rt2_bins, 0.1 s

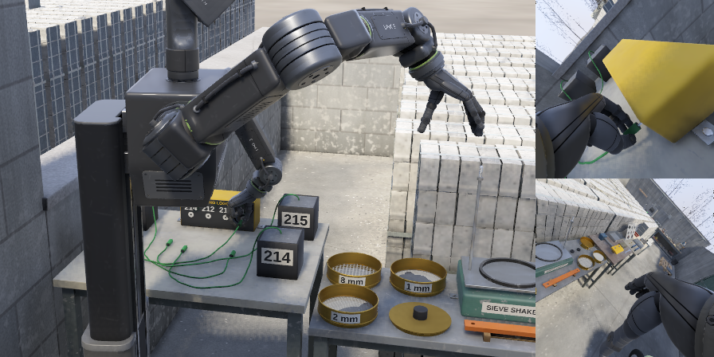R 560 -97 537, 0 0 -100, 100 0 0, 81, tips 13 -10 103, 18 89 104, 3 90 105, -11 90 102, -24 88 86. L 121 610 47, 0 0 -100, 98 -18 0, 8, tips 13 -28 104, 19 -49 105, 6 -49 105, -9 -35 47, -18 -35 43. Base. Camera 264 -1375 867, -3 95 -32, 100 3 1

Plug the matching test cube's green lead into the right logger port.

0 128 128 128 128 128 128 0 128 128 128 128 128 128 128 128 128 128 128 128 128 128 128 129 130 128 128 128 128 255 128 128 128 128 128 128 128 128 128 128 128 128 128 128 128 128 128 128
